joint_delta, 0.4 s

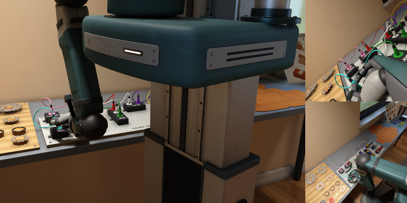R joints 93 93 110 -96 88, 73 -465 56, 57 -78 -25, -82 -55 -14, 0, tips 19 37 105, 19 54 107, 6 46 63. Torso joints 823. Base. Camera 397 457 426, -59 -75 -31, -79 62 2

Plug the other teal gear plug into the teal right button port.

R502499501501500501t501516491i504484488m500500499 B500500500
